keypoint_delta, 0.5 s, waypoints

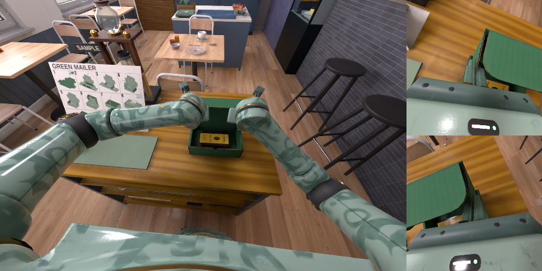R 152 395 383, 14 74 66, 98 1 -22, 2. L -39 395 400, -2 74 67, 100 0 3, 2. Base. Head 6 53. Camera 1346, 0 80 60, 100 0 0

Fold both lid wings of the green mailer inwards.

R495561448509429552501431554 L496561447501430552510432553 B500500500
